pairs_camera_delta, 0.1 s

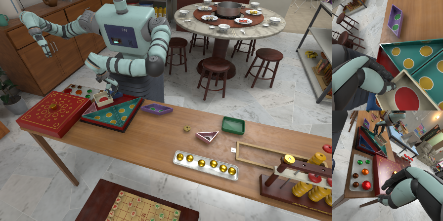R -699 -334 1078, 1 71 70, 54 59 -60, 12, tips 13 27 104, 18 52 105, 3 52 105. L -303 -85 986, -31 81 50, -79 7 -61, 0, tips 12 -33 104, 17 -45 105, 4 -46 105. Base. Camera 727, -1 -72 -70

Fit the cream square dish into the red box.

R: position x=+0 y=+0 z=+0 rotation rx=+0.0 ry=+0.0 rz=+0.0 grip=+1 thumb thumb_x=+0 thumb_y=+0 thumb_z=+0 index index_x=+0 index_y=+0 index_z=+0 middle middle_x=+0 middle_y=-1 middle_z=+0 | L: position x=-14 y=-4 z=+24 rotation rx=+0.0 ry=+2.6 rz=+3.1 grip=-1 thumb thumb_x=+1 thumb_y=-8 thumb_z=-3 index index_x=+0 index_y=+6 index_z=-2 middle middle_x=+0 middle_y=+3 middle_z=-1 | base forward=+0 left=+0 turn_left=+0.0
